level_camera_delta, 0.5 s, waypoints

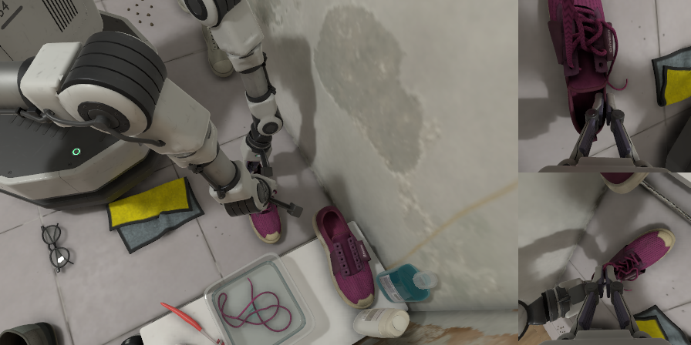R 71 775 296, 32 86 40, -31 50 -81, 3. L 11 882 382, -21 93 -29, -95 -26 -16, 4. Camera 947, 5 91 40, 100 -5 0

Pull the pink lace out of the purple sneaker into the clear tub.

R496486493500500500497 L500503499499500499497
